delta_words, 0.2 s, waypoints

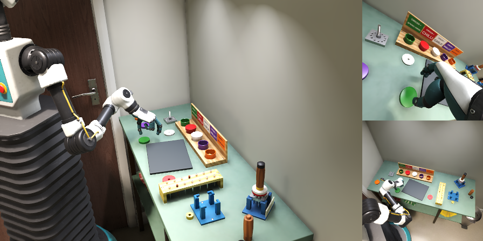R -201 818 1493, 0 100 0, 100 0 -2, 67, tips 15 6 124, 24 88 126, 7 88 126, -10 40 66, -21 39 60. Base. Camera 873, -3 46 89, 100 6 0

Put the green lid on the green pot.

R left 28 down 17 away 4 ccw 5 open 1t500500500m500500500r500500500l501500500 B500500500
